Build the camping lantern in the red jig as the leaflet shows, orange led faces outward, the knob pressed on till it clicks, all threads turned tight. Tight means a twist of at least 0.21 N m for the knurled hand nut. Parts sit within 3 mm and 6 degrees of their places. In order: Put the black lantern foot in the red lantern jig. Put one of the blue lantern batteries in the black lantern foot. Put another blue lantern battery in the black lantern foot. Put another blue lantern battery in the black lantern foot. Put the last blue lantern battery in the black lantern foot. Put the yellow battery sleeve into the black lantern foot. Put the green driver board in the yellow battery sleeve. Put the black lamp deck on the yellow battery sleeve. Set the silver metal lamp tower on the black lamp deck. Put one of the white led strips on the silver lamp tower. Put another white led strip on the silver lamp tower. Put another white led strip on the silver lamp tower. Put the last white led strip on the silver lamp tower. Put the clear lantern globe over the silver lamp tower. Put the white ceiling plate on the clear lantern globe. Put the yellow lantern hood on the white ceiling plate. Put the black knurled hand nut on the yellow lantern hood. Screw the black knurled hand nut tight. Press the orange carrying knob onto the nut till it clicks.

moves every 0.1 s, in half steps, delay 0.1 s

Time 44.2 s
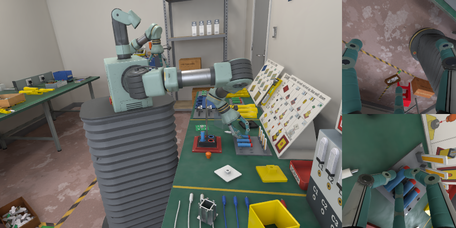C522 R579630483553582479526461412021t500485646i517510647m483510647e557543437 L472558623500600500576500435142t500582647i571459647m429459647e411532635

R494498497497498490500
R494494497496496481500
R494484497496496481500
R496476498i498499500
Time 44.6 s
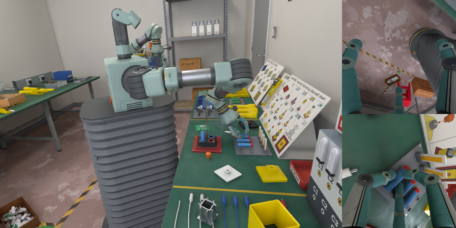C522 R578630483557580478525459412017t500485645i514508645m484510646e557543439 L472558623500600500576500435142t500582647i571459647m429459647e411532635

R498466498i502501502m503495499
R498464498t500503499i504502502m502495499
R498472498
Rt500502499i499499499
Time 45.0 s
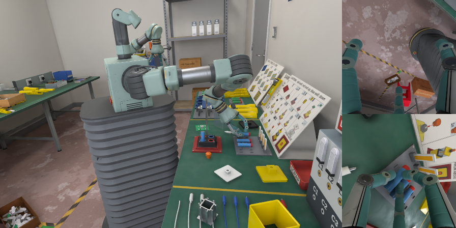C522 R578626483561576479524457413017t500484646i513507646m484510646e557539440 L472558623500600500576500435142t500582647i571459647m429459647e411532635

Rt500503499
hold
hold
R496482481505502511500
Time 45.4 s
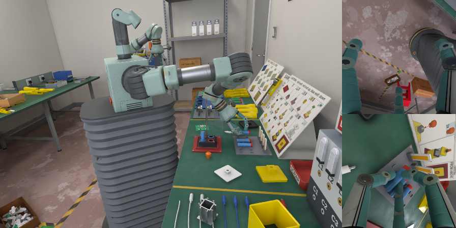C522 R578624483561576478524457413017t500484646i513507645m484509646e557538440 L472558623500600500576500435142t500582647i571459647m429459647e411532635

R492468463509504525500
R482450442517506544500
R469446432522508559500
R455448435527508571500t500504498i498500499
